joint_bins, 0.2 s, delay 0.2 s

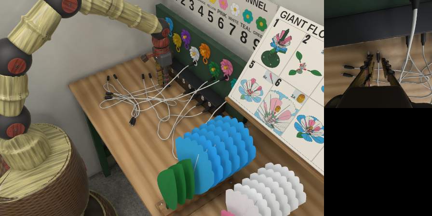R joints -9 22 26 81 -1 48 12, 664 101 36, 5 -1 -100, -3 -100 1, 24. Torso joints 71. Camera 179 -831 919, 32 63 -71, 88 -48 -4

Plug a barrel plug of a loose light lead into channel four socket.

128 129 129 128 128 126 128 46 128
